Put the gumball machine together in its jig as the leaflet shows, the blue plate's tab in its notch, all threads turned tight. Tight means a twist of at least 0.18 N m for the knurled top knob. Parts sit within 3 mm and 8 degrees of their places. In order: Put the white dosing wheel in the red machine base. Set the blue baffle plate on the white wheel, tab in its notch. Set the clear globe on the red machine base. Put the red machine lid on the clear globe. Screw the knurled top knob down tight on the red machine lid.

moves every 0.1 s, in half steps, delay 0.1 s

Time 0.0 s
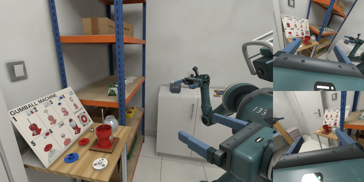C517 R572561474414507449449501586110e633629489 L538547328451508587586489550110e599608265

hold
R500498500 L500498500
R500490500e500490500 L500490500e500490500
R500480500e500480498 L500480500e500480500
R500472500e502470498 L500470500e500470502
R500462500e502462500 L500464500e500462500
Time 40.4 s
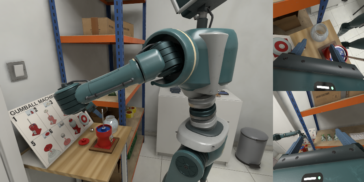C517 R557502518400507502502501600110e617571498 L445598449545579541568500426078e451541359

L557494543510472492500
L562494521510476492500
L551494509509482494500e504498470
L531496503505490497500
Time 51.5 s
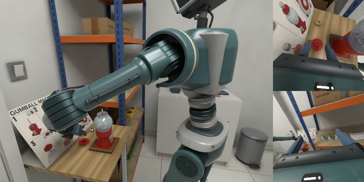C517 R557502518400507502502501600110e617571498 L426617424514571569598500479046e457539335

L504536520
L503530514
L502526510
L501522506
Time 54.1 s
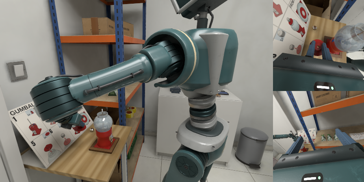C517 R557502518400507502502501600110e617571498 L428598419517571569597500476023e459527325

L536408467500508498500
L550412477500508500500
L565424488500508500500
L576434500502510498500
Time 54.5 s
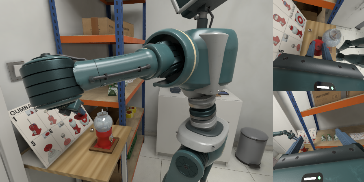C517 R557502518400507502502501600110e617571498 L436577411519571567596501472023e465516314

L585458516502510498500
L593484531500508500500
L589506540500506500500
L574514539500506500500
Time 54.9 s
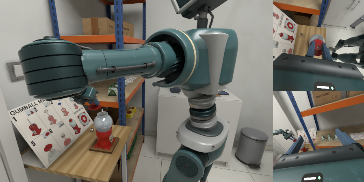C517 R557502518400507502502501600110e617571498 L454568414524571566594501465023e469511310

L552512530
L531506518
L516504507502502498500
L504502501
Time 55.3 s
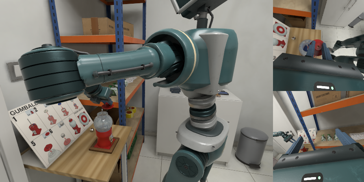C517 R557502518400507502502501600110e617571498 L467570420526571566593501463023e467514312

L500500500500500500500
hold
hold
hold
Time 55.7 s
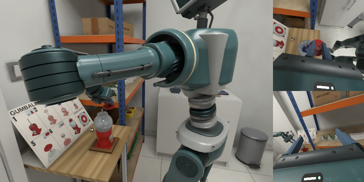C517 R557502518400507502502501600110e617571498 L468570421526571566593500462023e467514312

hold
L491502504
L480504511
L465506518
L455508520
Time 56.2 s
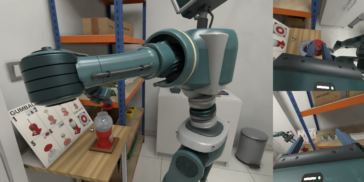C517 R557502518400507502502501600110e617571498 L465571422526571566593500463023e466515314

L463506518
L476504511
L489506505
L496508501
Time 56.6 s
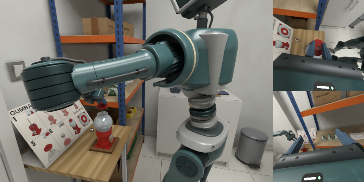C517 R557502518400507502502501600110e617571498 L458572426527571566593500462023e462519318

L500510500
L500510500e498496500
L500512500e497498505
L498514500e498502502
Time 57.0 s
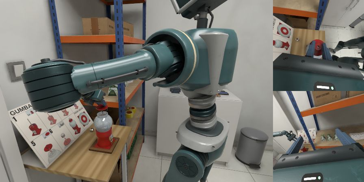C517 R557502518400507502502501600110e617571498 L457574426527571565593500462023e462519318

L500516500e498504502
L500514500
L500510500
hold
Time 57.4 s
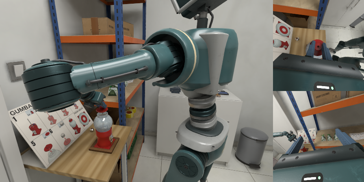C517 R557502518400507502502501600110e617571498 L457577426526571566593500462023e462520319

hold
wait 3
L502502500
L502504500
L500508500
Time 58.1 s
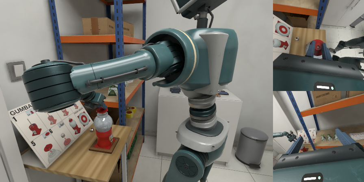C517 R557502518400507502502501600110e617571498 L457578426526571566593500462023e462520319

L500510500
L500508500
L500508500
L500510500
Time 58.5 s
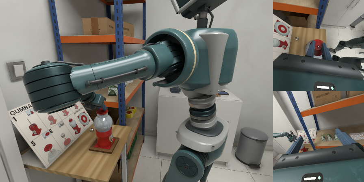C517 R557502518400507502502501600110e617571498 L457580426526571566593500462023e461521319

L500512500
L498512500
hold
L500502500
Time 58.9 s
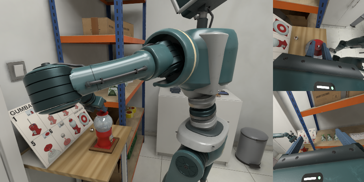C517 R557502518400507502502501600110e617571498 L457582426527571566593500462023e461521320

hold
hold
L500502500500500500516
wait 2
L500500500
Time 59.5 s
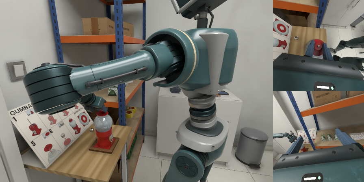C517 R557502518400507502502501600110e617571498 L457583426526571566593500462032e461521320

hold
hold
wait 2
L496490493
L492480481
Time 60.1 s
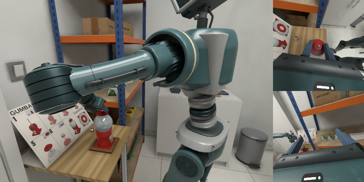C517 R557502518400507502502501600110e617571498 L457582426526571566593500462039e461521320

L487464470498498500500
L480454467496492501510
L475456489488474501500
L473462516480456500500
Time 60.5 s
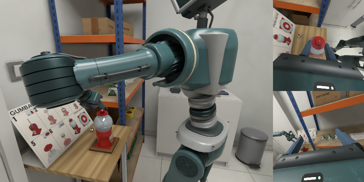C517 R557502518400507502502501600110e617571498 L453574420522573565595500468047e464516315

L471474535476446501500
L473488543475444499500
L472500547475440497500
L469524552470430492500e446540598
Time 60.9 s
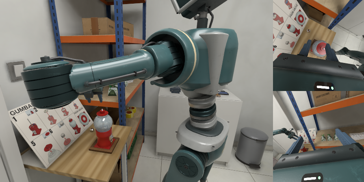C517 R557502518400507502502501600110e617571498 L447570427498584554600498507049e460519321

L467550556468422487500e448544624
L470570558469420482500
L475580555471424482500
L480586549475432481500
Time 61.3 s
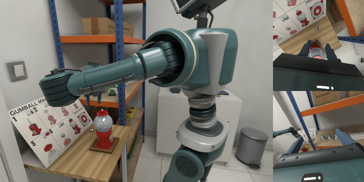C517 R557502518400507502502501600110e617571498 L441581440483595526579497561049e450529347

L485594544481440480500
L488598538485448481500
L489598535490454482500
L490592531492458483500
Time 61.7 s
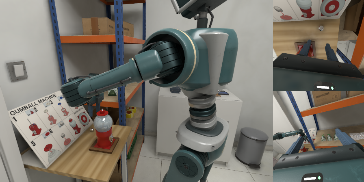C517 R557502518400507502502501600110e617571498 L438601450490599506545499589049e450539370

L492582526495464485500
L494558520498476490500
L496536511499484494500
L499516504
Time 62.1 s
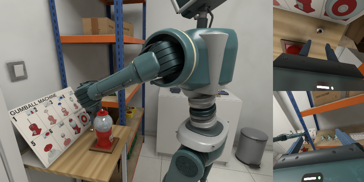C517 R557502518400507502502501600110e617571498 L436617455499600500523500597049e455546383

hold
L500500500500500500500
hold
hold
L494512501
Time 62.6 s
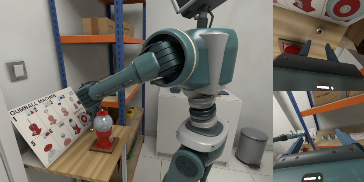C517 R557502518400507502502501600110e617571498 L436618455500600500521500598049e456547384

L486524501
L478538503
L474544504
L478542503
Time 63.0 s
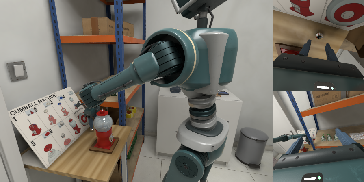C517 R557502518400507502502501600110e617571498 L432624456500600500521500598049e458548387

L484536502
L490528500
L492522502
L496512501
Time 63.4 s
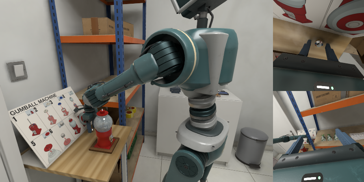C517 R557502518400507502502501600110e617571498 L429631456500600500521500598049e461550393

hold
hold
hold
hold
L500500500500500500460
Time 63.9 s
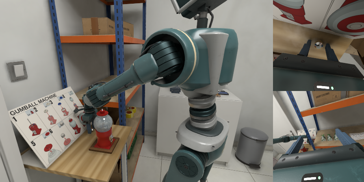C517 R557502518400507502502501600110e617571498 L429632456500600500521500598049e462550394

L500500500500500500460
L500500500500500500460
L500500500500500500465
hold
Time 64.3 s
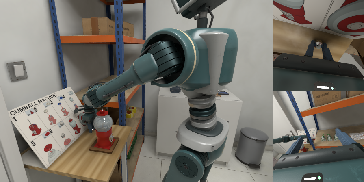C517 R557502518400507502502501600110e617571498 L429632456500600500521500598027e462550394

hold
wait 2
L500488500
L500474500
L500454498500498500500
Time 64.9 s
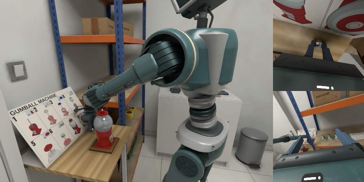C517 R557502518400507502502501600110e617571498 L429630456500600500521500598026e461550393

L505438495500492500500
L512422489500484500500
L520412481500474498500
L523406476500470498500
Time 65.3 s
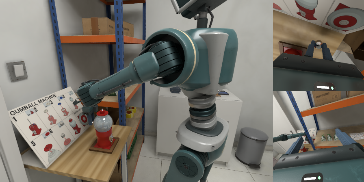C517 R557502518400507502502501600110e617571498 L431616455499600500512500599026e456546386

L523406476500468498500
L525406476500464498500
L529406473500462498500
L534410468500456498500
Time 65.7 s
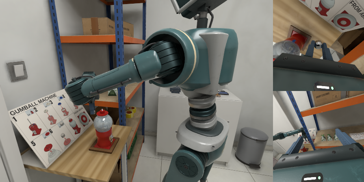C517 R557502518400507502502501600110e616571498 L436595449500600501486499599026e451540376

L539416465500452498500
L540418460498446498500
L542424458498442498500
L544444459500440498500e492468463
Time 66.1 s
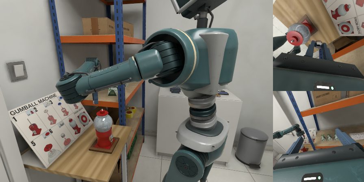C517 R557502518400507502502501600110e616571498 L444576441499600500449500586026e449535367

L544468459500442498500e494470462
L544492458500442498500
L542510460500444498500
L532514468500456498500
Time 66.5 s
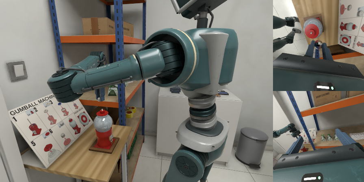C517 R557502518400507502502501600110e617571498 L454570431499600500417499556026e448530359

L520510479500470498500
L510506492500484498500
hold
hold
